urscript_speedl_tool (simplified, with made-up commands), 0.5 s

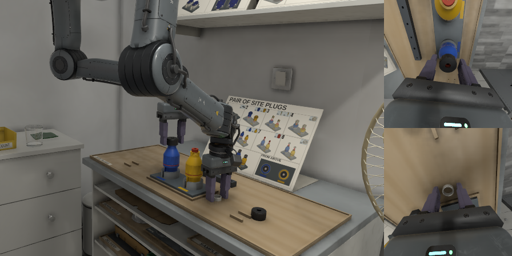R 95 375 888, 0 100 0, -84 0 -55, 41. L -51 252 1027, 0 100 0, -85 0 -53, 52. Base. Camera 398, 1 20 98, 100 -6 0

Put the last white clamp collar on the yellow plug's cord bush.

right: speedl(in_tool([0.000, 0.000, 0.000, 0.00, 0.00, 0.00]), a=5)
right: rq_move(252)
left: speedl(in_tool([0.000, 0.000, 0.000, 0.00, 0.00, 0.00]), a=5)
left: rq_move(114)
set_base([0.000, 0.000, 0.000])
